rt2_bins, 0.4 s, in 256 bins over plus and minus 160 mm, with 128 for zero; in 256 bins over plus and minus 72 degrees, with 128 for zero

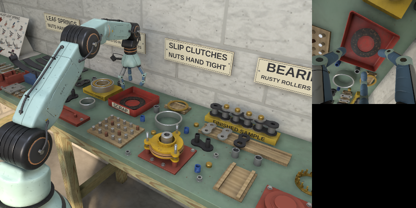R 601 133 129, 1 0 -100, 99 -16 1, 82, tips 0 -55 147, 39 23 146, -39 23 146. Base. Camera -337 -685 707, 71 51 -49, 59 -81 0

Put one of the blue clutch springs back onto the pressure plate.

0 107 98 137 128 129 158 169 128 140 128 119 122 128 137 122 128 128 128 128
